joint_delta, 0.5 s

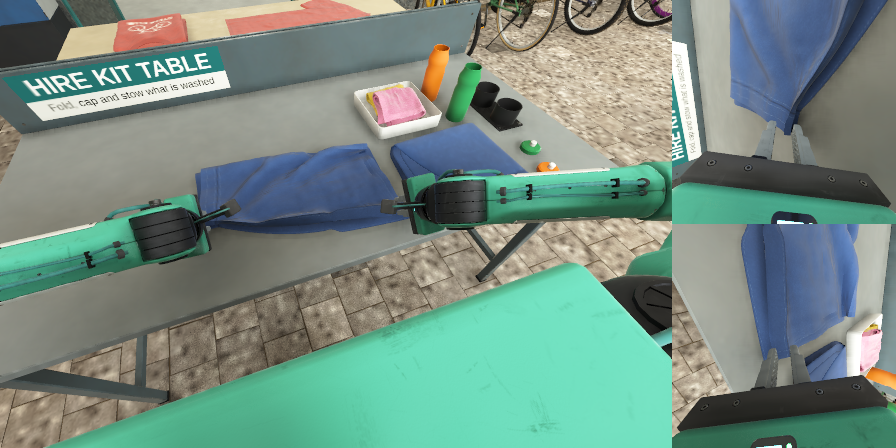R joints 62 75 -85 143 28 -72 -11, 457 -294 44, 63 0 -78, 78 -1 63, 19. L joints 75 43 -95 127 30 -82 -2, 557 141 41, 67 -1 -74, -74 3 -67, 24. Torso joints 561. Base. Camera 122 -24 541, 55 -18 -82, -32 -95 0

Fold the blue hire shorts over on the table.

R587435538406795421387490 L545501526476666506399504 T501 B500500500
